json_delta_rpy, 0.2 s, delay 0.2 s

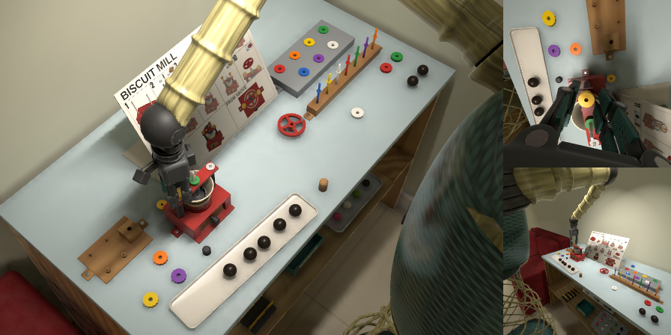R 682 86 959, 0 0 -100, 87 -50 0, 34. Base. Camera 146 552 2062, 33 -46 -83, -81 -58 0

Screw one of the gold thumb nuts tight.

{"arm": {"rotation": {"roll": -0.3, "pitch": -0.2, "yaw": -21.7}, "grip": 0.14}}
